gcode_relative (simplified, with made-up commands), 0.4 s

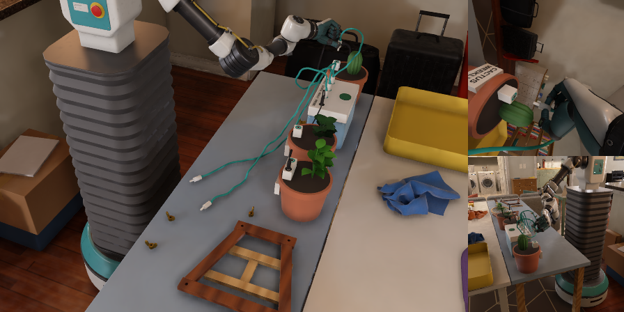R 449 -656 1028, 14 -92 -37, 99 16 0, 2, tips 18 34 106, 18 57 108, 7 46 62, -10 44 55, -22 42 51. Base. Camera -1251 -876 1844, 73 27 -63, 37 -93 2

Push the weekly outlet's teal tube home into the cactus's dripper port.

G91 G1 X-2.4 Y-0.4 Z-10.6 A-0.7 B-0.4 C0.1 S0.0
